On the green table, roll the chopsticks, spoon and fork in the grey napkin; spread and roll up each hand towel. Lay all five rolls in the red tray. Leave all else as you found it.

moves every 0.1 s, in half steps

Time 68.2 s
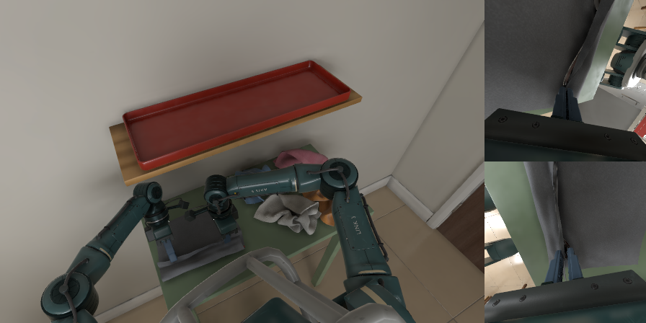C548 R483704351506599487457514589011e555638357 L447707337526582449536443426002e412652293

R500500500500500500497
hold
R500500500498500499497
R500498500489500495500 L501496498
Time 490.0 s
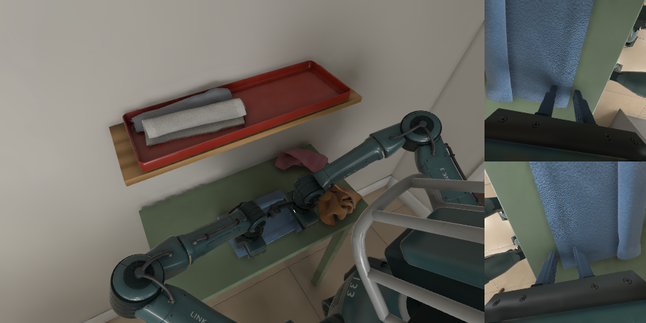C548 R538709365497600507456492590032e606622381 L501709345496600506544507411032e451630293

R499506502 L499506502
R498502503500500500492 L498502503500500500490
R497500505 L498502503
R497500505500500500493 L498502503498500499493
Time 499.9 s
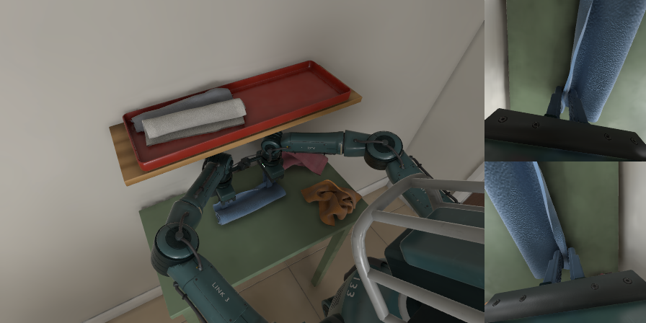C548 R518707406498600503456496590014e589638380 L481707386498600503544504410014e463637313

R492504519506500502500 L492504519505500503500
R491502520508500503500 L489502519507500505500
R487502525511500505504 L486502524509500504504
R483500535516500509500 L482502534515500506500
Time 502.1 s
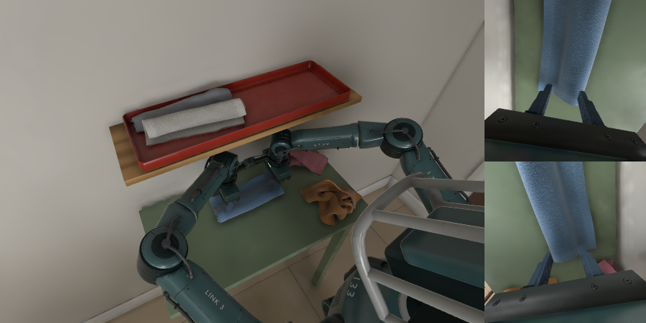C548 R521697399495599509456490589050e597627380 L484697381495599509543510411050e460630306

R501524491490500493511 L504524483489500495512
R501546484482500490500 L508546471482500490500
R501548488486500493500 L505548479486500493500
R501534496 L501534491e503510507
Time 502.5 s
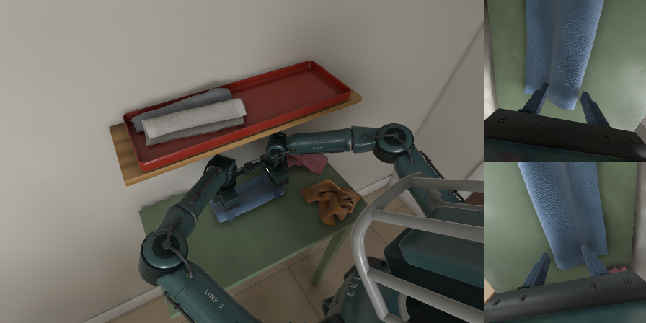C548 R521705397500600501456499590061e594633381 L485704377500600501544501410062e459635307

R501526498 L502526497
R500524500 L502522501
R500516500 L500516500
L500506500
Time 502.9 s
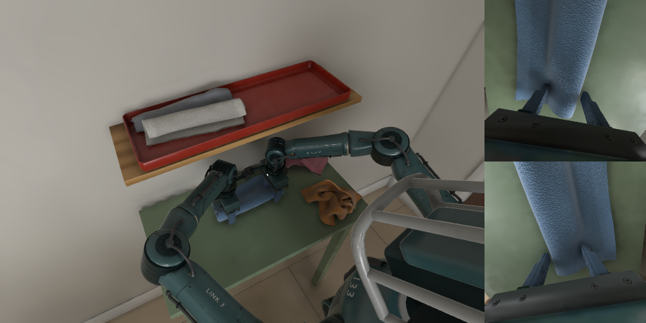C548 R522709397500600500456500590061e593635381 L485709377500600500544500410062e460636308

hold
R500500500500500500493 L500500500500500500493
L500500500
R500498500
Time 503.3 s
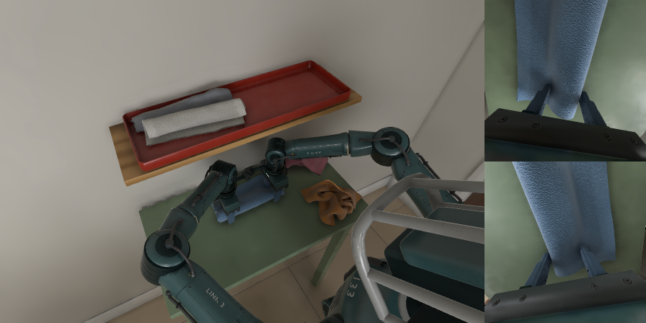C548 R522710397500600500456500590054e593635381 L485709377500600500544500410055e460636308

hold
R500500500500500500493 L500500500500500500494
R500500500 L500498500
hold
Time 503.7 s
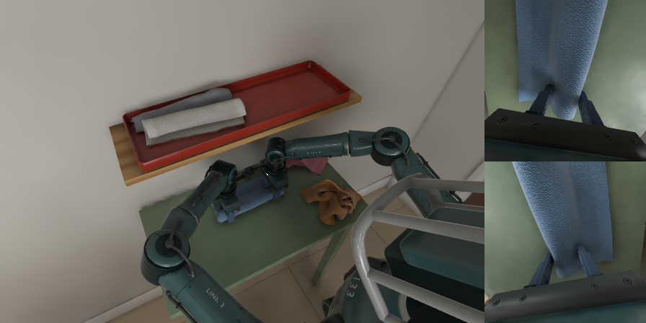C548 R522709397500600500456500590047e593635381 L485709377500600500544500410049e460636308

hold
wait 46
R500500500500500500494 L500500500500500500493
R500498500 L500498500
R500496500500500500490 L500496500500500500490
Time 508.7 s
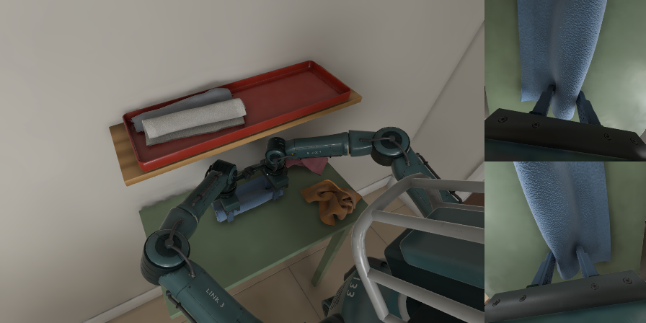C548 R522709397500600500456500590041e593635381 L485709377500600500544500410042e460636308

R500496500 L500496500500500500493
R500496500500500500493 L500496500500500500490
R500496500 L500496500
R500496500500500500494 L500496500500500500494
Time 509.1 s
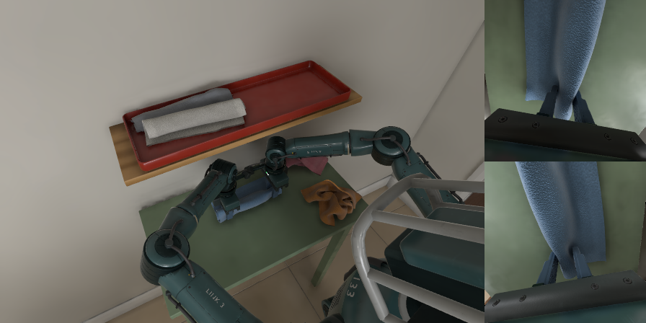C548 R522708397500600500456500590025e593635381 L485708377500600500544500410025e459636308

R500496500 L500496500
R499496502 L500496500
hold
hold
hold
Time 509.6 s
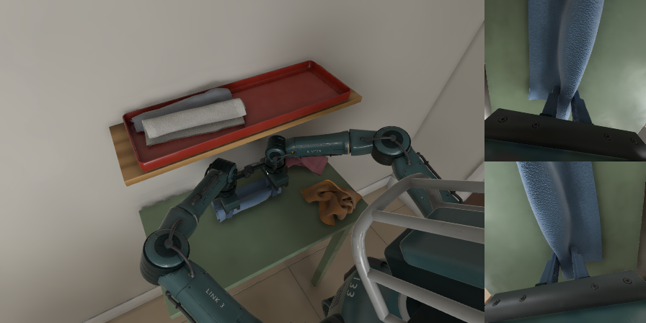C548 R521707397500600500456500590023e593634381 L485707377500600500544500410023e459635308

R500500500500500500497 L500500500500500500497
R500498500 L500498500
R500498500500500500497 L500498500500500500497
hold
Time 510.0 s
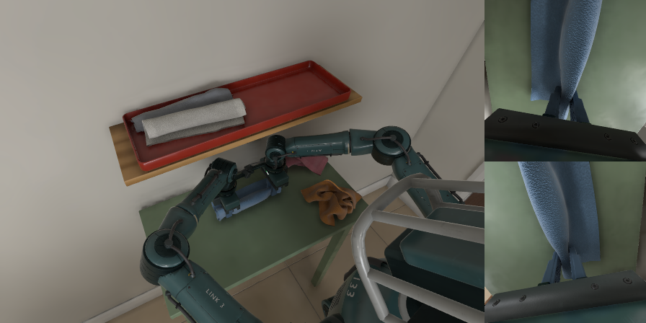C548 R521707397500600500456500590018e593634381 L485707377500600500544500410017e459635308

R500500500500500500497 L500500500500500500497
hold
R500500500500500500497 L500500500500500500497
hold
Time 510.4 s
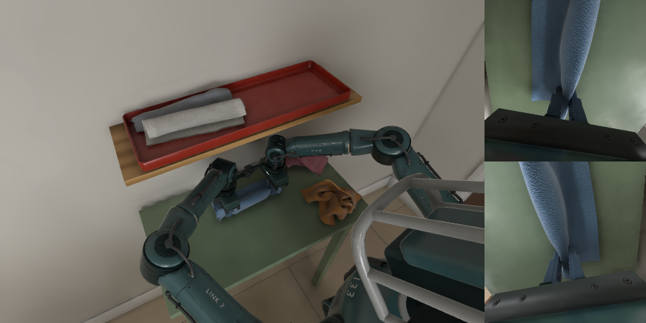C548 R521707397500600500456500590014e593634381 L485707377500600500544500410013e459635308

R500500500500500500497 L500500500500500500497
hold
L500500500500500500497
R501498498 L500498500
R507478490505500503500 L505478493503500502500
R515456481511500505500 L513458485509500504500
R523446470513500506500 L523446474514498507500
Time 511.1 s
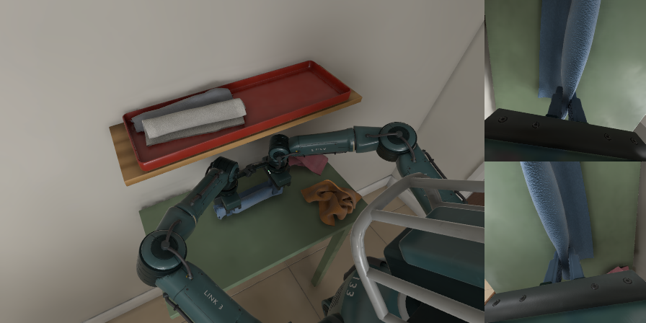C548 R523702395498600504456495590014e597630381 L486702375498600503543504410012e458632305

R532448461513500506500e548440494 L531446465514498507500e487456462
R535448459514500507500 L534448460514500507500e490456462
R535446459514500507500 L535448459514500507500e492462463
R538444463513500506500 L539444464513500506500e498466472
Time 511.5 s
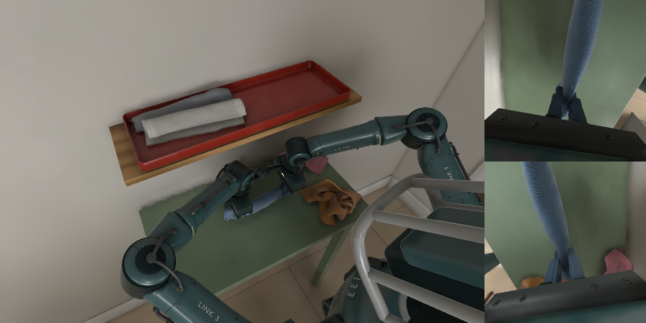C548 R530691387493599515457483589014e608617379 L493691367493599515543516411012e456624297

R541442468511500505500 L540440469511500505500e504462476
R543440469511500505500 L544438472511500505500e508460481
R543438469511500505500 L545438470511500505500e511460483
R542438471511500505500 L544438472511500505500e513462485
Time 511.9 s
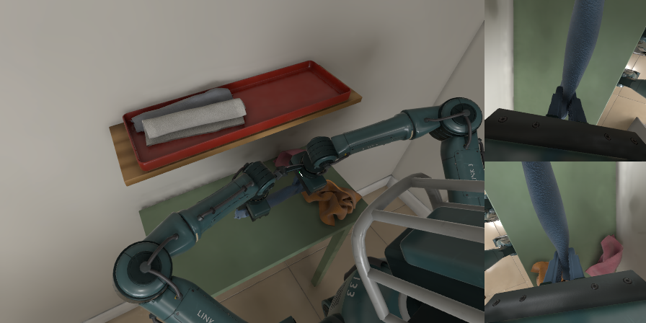C548 R538680381489597522458475587014e619608375 L501679361489597522543525413012e457615293

R541438472509500504500 L542436473511500505500e517462485
R540428484509500504500 L542428485509500504500e523458491
R538418497509500504500 L538418497509500504500e529456496
R537412503509500504500 L537412506509500504500
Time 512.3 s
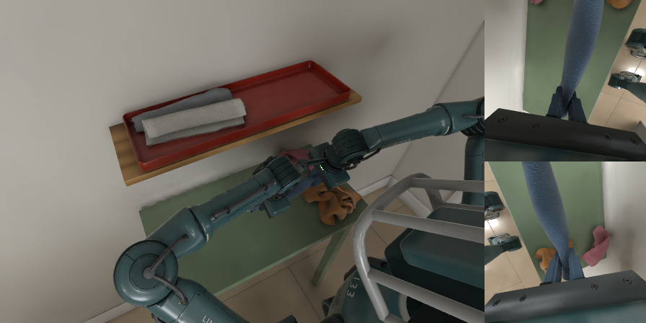C548 R547665376485594530459467585014e631601370 L510664356486594530542533415012e462606290

R537414503509500504500 L537410506508500506500
R538412504509500504500 L535410505508500506500
R537412506509500504500 L535412505509500504500e538460494
R531414511 L531414511508500503500e540462498
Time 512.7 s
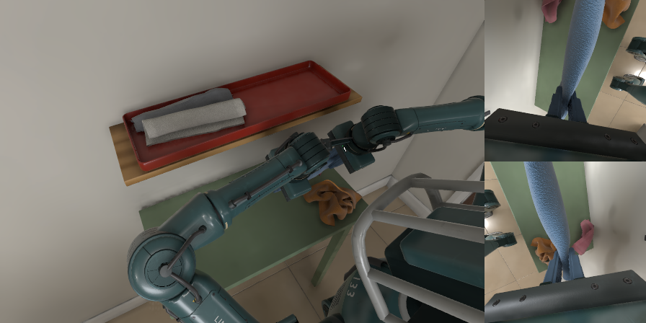C548 R555646377482591536460459582014e642598364 L518645357482592536540540418012e470598290

R525416517 L526414518e542470507
R524416521 L523416523e543474512
R524416521 L523416523e544474513
R524416521 L524416521e547474513
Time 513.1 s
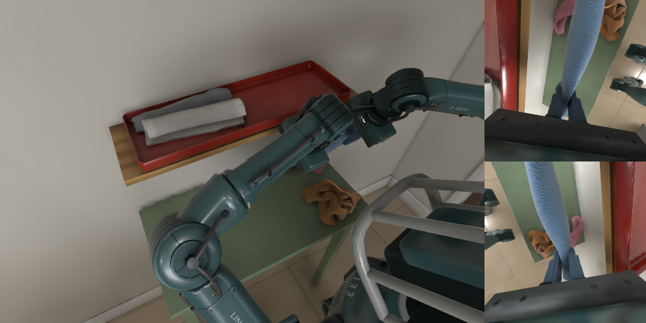C548 R561627381481591537460458582014e645596361 L524627361481591537540542418012e479592292

R521418522 L521418522e550478515
R514422529503500499500 L514422529e552482516
R507426536 L507426536503500502500
R503430541502500501500 L502428540
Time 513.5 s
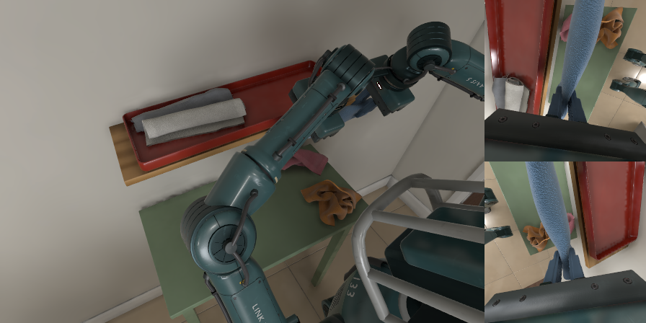C548 R565607387481591538460458581014e642593358 L528607368481591538540542419012e491587296

R503436538503500502500 L500434539
R501460523 L500458524
R500486507
L497498501
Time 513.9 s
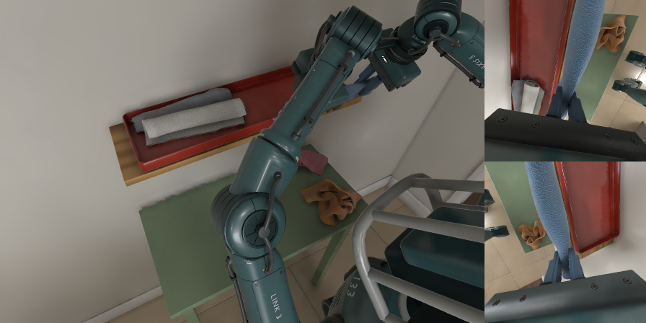C548 R565598392480590539460456581014e638591358 L528598373481590538539543419012e499587300

L497500501504500501500
hold
L500500500
hold
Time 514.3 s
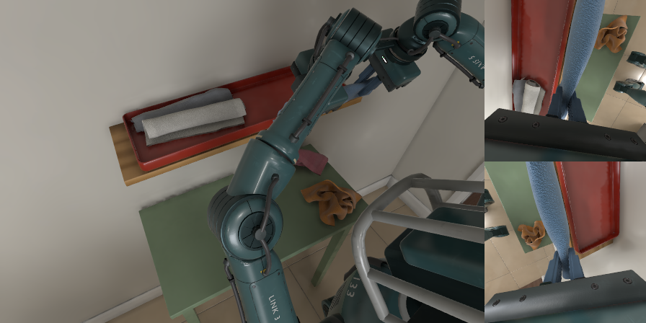C548 R565599392480590539460456581014e638591358 L528598373481590540539544419012e498587300

hold
hold
hold
hold
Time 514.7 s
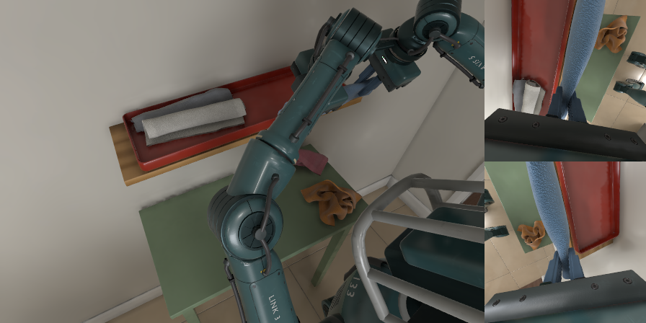C548 R565599392480590539460456581014e638591358 L528598373481590540539544419012e498587300

hold
hold
hold
hold
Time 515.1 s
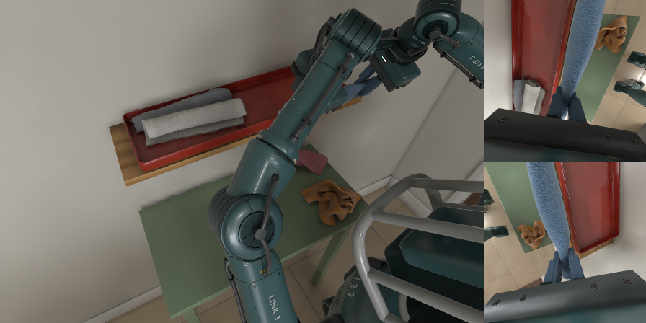C548 R565599392480590539460456581014e638591358 L528598373481590540539544419012e498587300

hold
hold
hold
R499522509502500501500e512504501 L500524507502500501500
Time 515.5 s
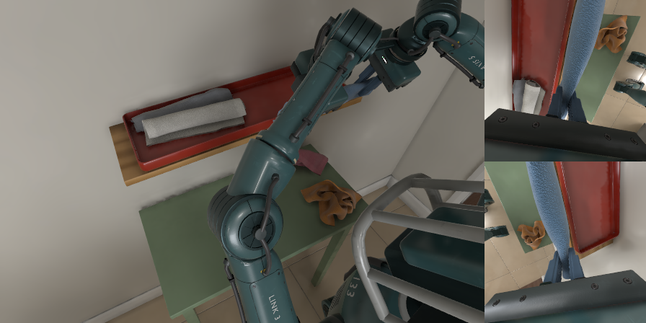C548 R565599392480590539460456581014e638591358 L528598373481590540539544419012e498587300

R495544521504500501500 L498544518503500502500
R486542541508500503500 L486542541507500505500
R477528559511500505500 L477526559511500505500e496512517
R469516571513500506500 L467516569513500506500e504512519
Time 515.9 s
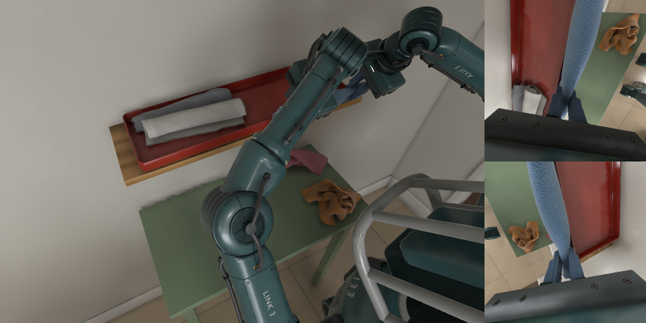C548 R562606400478587544461451578014e640594361 L526606381478587544538549422012e495589302

R466510571513500506500 L464510570513500506500e506514523
R470510562511500505500 L468512561511500505500e503516521
R475516551511500505500 L476516549511500505500
R478518543510500507500 L478518543511500505500
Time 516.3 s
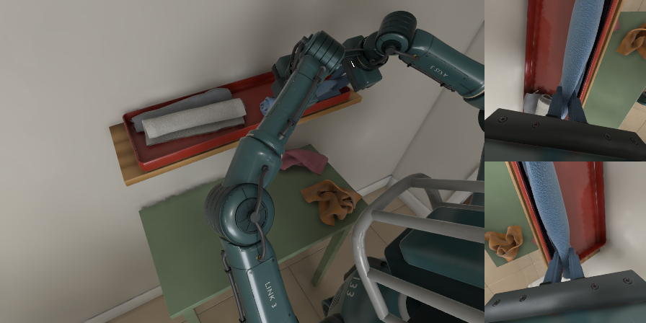C548 R556609414475582551463443574014e635596364 L519609394475583551537556426012e496593307

R478518543508500506500 L478518543511500505500
R477516547509500504500 L477516547510500507500
R475514551511500505500 L475514551510500507500
R475514551511500505500 L474514552511500505500
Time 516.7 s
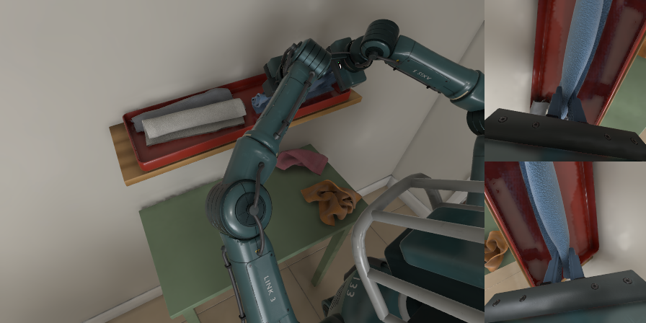C548 R551613424472578556466437570014e632599368 L514613404472578556534563430012e496596311

R475514551511500505500 L475512551511500505500
R476510549509500504500 L474510548509500504500e512514518
R480506547507500505500 L477506545508500503500
R478506546507500505500 L479504544507502505500
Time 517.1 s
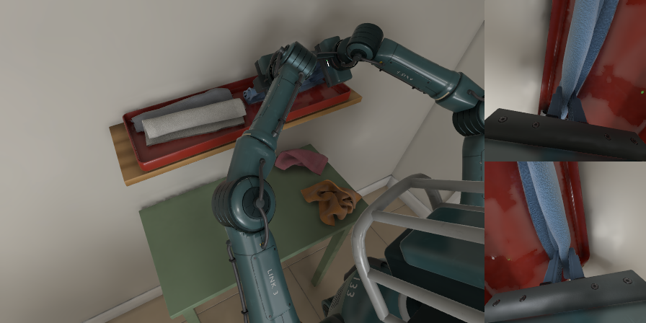C548 R546615434470573561468432566014e627602371 L509615415470573561532568434012e498600316

R481506542508500503500 L479504541507500505500
R486506527 L486504527
hold
hold
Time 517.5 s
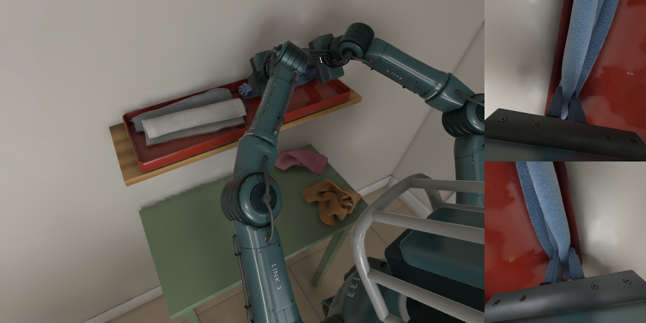C548 R543615440469570564469429563014e623603372 L506615420469571563531570436012e501603319

hold
R497504508 L495500507
R494502515 L493500514
R492502519 L492500519
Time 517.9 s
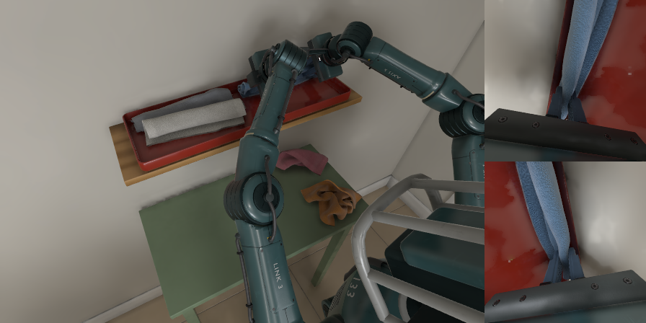C548 R542615442469570564469429563014e622603372 L505615422469571563531570436012e502604320

R491500516 L493500517
R496500509
hold
hold
R501498498500500500503 L500496500500500500505
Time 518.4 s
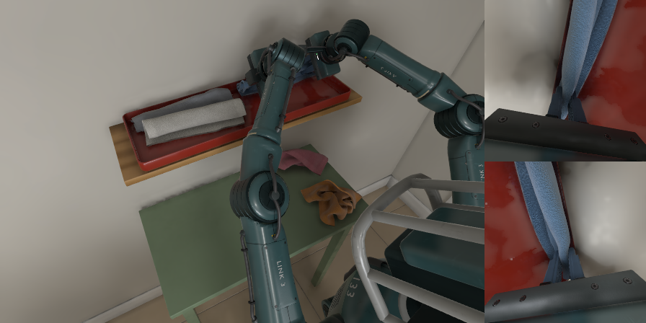C548 R541615444469571564469429563014e619604372 L505615424469571563531570436012e505606322

R502496497500500500512 L501494496500500500514
R503492492 L503492495
R503492492500500500513 L503490492502500501513
R503490492 L505492493
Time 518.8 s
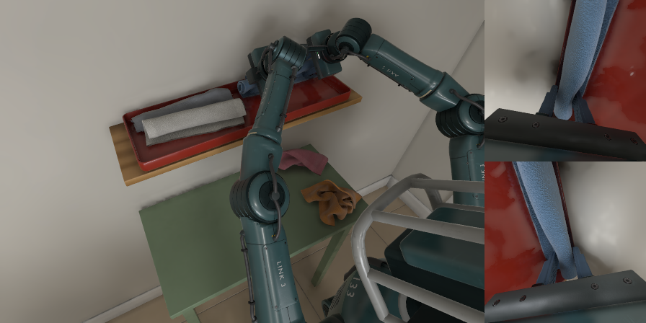C548 R542613443469570564469429563034e620603372 L505614423469571563531571436035e505605321

R505490493500502500516e503488492 L502490494500500500516
R503494495 L503494495
R502496494 L505496493
R505496489 L507496490
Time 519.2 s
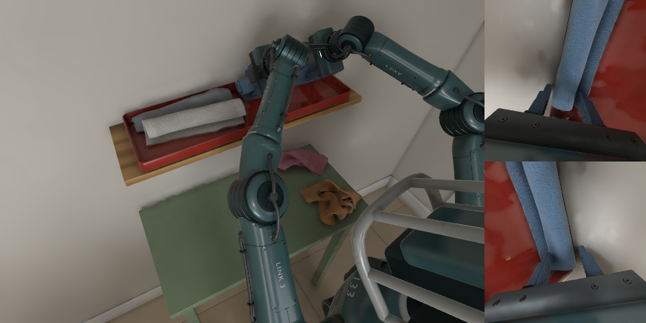C548 R543612441469570564469429563050e620601371 L506612421469571563531571437050e504603320

R509494480 L510494482
R511494476 L511494476
R513492475498500499500 L513490475498500499500
R517478465492498497500 L517478465493500495500
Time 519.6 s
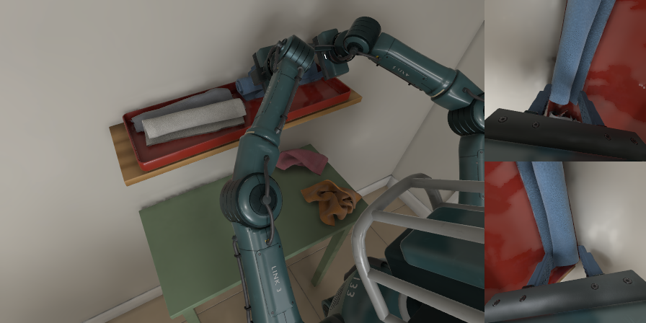C548 R545610437469571564469429564050e624600370 L508611417469571563531571436051e501601317

R523464453487498494500 L523462455487500494500
R526456448486500493500 L526452448486500493500
R527456446486500493500 L527456446486500493500e532476485
R528466444484500491500 L527462443486500493500e527476482
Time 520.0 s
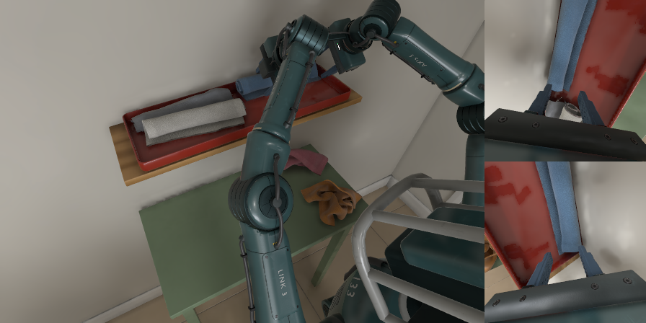C548 R550602426472578556465437570050e625596366 L513602406472578556534562430051e505596314

R529472440483500493500 L531470441484500491500e523480484
R530472438483500493500 L532474439482500490500
R530476443484500491500 L530476443484500491500
R518486464 L518484464491500496500
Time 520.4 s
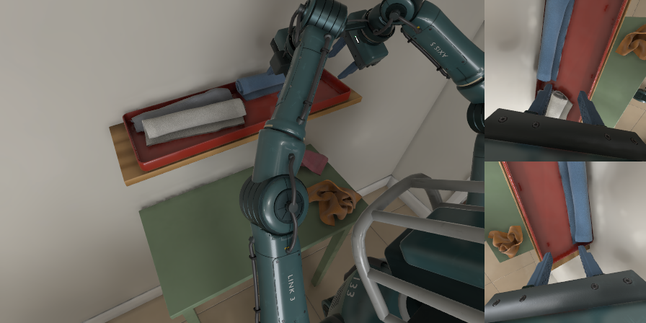C548 R557596413477586546462448577050e626592362 L520595393477586546538552423051e510592311

R505494489497500498500
hold
R499502502
hold
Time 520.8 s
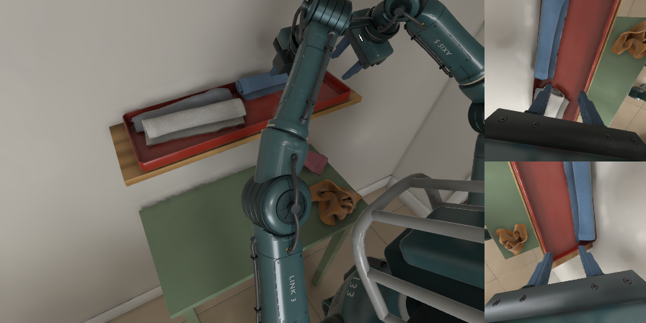C548 R557595411478587545462450578050e626592361 L520595392478587545538550422051e510592310

hold
R525512471496508502474 L521512469497500498481
R551524440492514504500e576502489 L542524435495500497500
R565526423489516505500e586504484 L552526417495500497500
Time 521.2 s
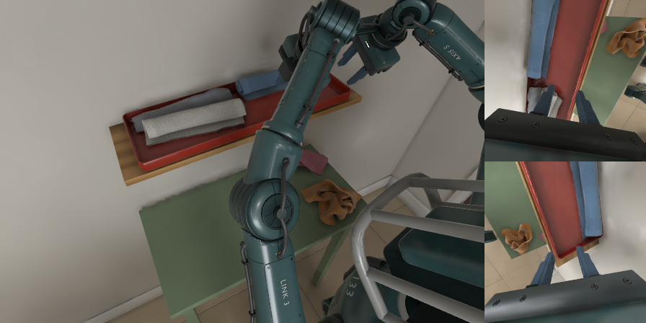C548 R562598405479587544467451581038e634592360 L524598385479587543538548421036e504590306

R561530428488518507500 L549534422493500495500e459482460
R549552449488522507500 L539558447493500495500e460494473
R540574469487528508500 L529582469495502497500e456508489
R534586479486530510500 L525592478496502495500e458516498
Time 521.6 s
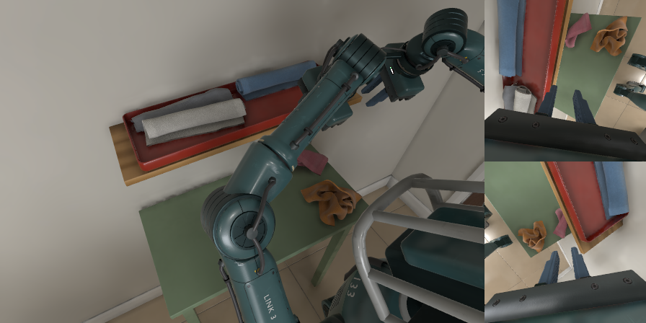C548 R574608394481590540483457589024e649596358 L533609373481589541539545420032e494588300

R535586480486530510500 L525594478496502495500e463518501
R536584479486532510500 L526592476498502496500e469518503
R534584479488532511500 L524592480498502496500e476518507
R527582485487532508500 L519588494496502495500e483520515
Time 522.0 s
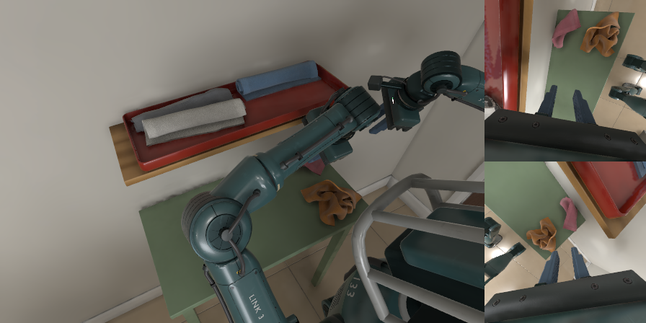C548 R580625390482592536505464593024e661604359 L538627368483590540539543419032e488592301

R521576487487532505500 L517584507495502494500e490524525
R516574491485532504500 L517580514495502494500e494526530
R516574491484532506500 L517580514495502494500e496528531
R517574492484532506500 L517580514495502494500e497530529
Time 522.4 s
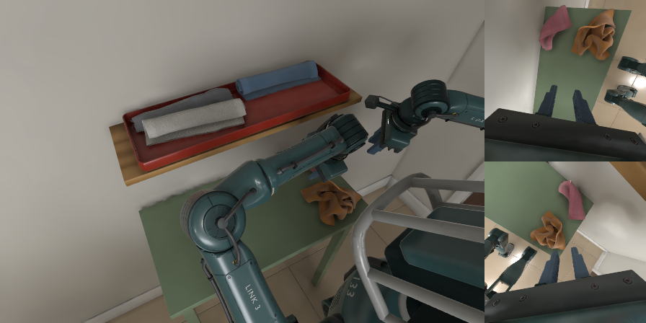C548 R585641387486594531529474592024e666610360 L541645370488592537540539417032e486597307

R517574492485532504500 L514582515495500494500e499532530
R516574491487534505500 L514580515496500492500e500532532
R514572490487534505500 L516580516495502494500e503534531
R510568492488532504500 L515574527492504494500e508538537
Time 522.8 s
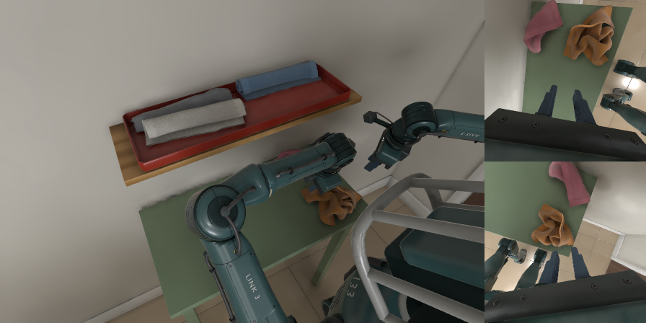C548 R589659385489597523555487583024e669616361 L545665373493594533541533415032e486604314

R505564493488532504500 L516568540490506493500e515544542
R501562491489534502500 L514566546490506493500
R501560491487534501500 L514566546489506495500
R503560492489532502500 L514564546489506495500
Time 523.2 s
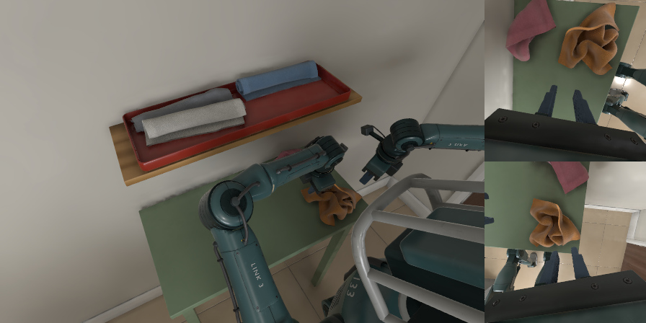C548 R590673384493598516574494567024e669620363 L548679382498597525539524411032e490615323

R503560492489532502500 L516564545489506495500
R499554494490528500500e493522517 L514560543487506494500
R497546498491522499500 L512554542486506493500
R497542498494518498500 L511550541484506491500
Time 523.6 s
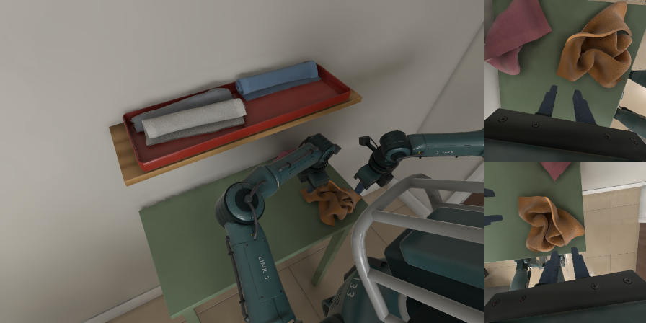C548 R590685383495599510586499551024e667624367 L552692392504599515536512407032e497628331

R498538496494516498500 L511544537486504493500
R497524498496510499500 L507528522491502496500
R498508499
hold
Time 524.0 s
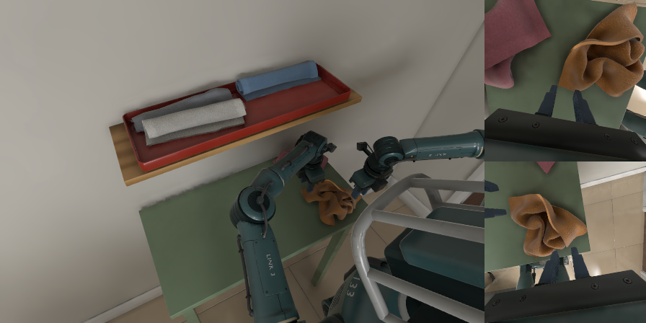C548 R589691382496600508590500544024e666625369 L553699397508599507534504406032e503636334

R500500500
L499500502
hold
R500508500503500502494 L502508501497500501497e511498502
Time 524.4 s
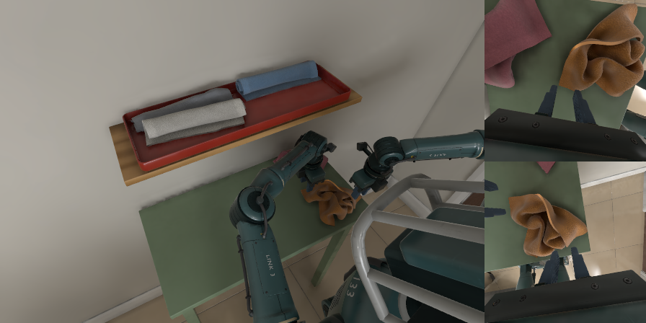C548 R589691382496600508590500544024e666625369 L553698397508599507534504406032e502636334

R503520499509500504500e514524500 L504520505492500504500
R504532501514500507500e518534498 L506530509488500507500
R504536501514500507500e517530497 L508534510487500505500
R499536502516500509500e514526497 L504532508489500505500
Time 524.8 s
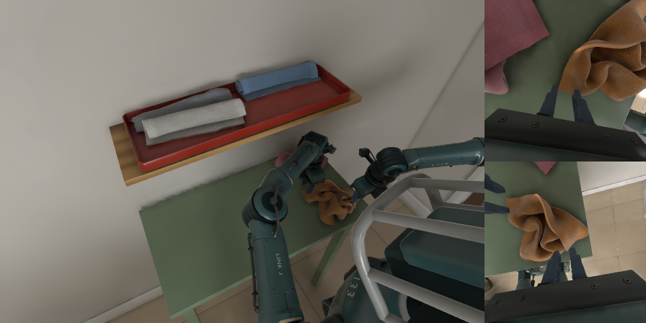C548 R590696382492599515590500544018e669630368 L554703398505600501534499406029e511640336

R497540505519500508500e513536502 L502530504494500505500
R497538508516500509500 L502524501
R497530508508500506500 L502516501499500502500
R495522507503500502500 L500510500
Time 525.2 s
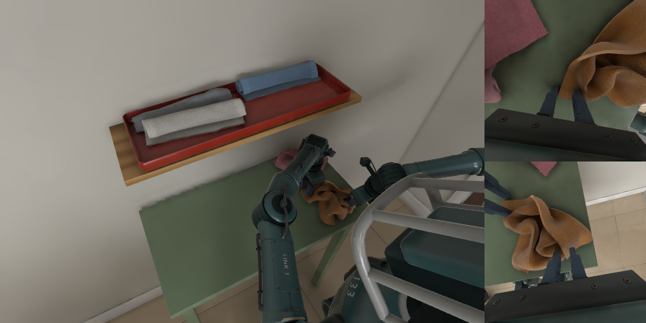C548 R589704384487596526590500544018e671636368 L555709399502600497534496406029e516644337

R495520507503500499500 L500508500
R497514505502500501500 L498506499
R499508502
L500504500
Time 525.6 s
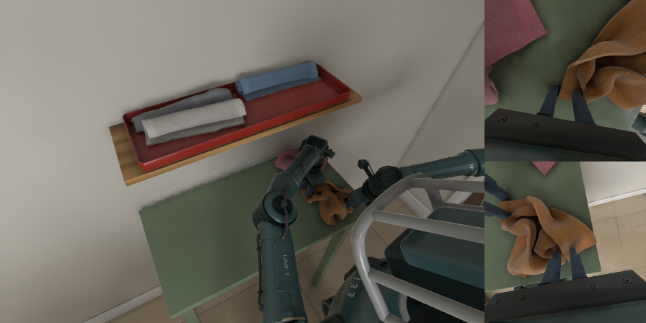C548 R589707385486595527590501544018e670637369 L555710399502600496534496406028e516645337

hold
hold
R502502501500500500497 L500504500500500500494
R501502503 L501504498500500500489
R501504503500500500496
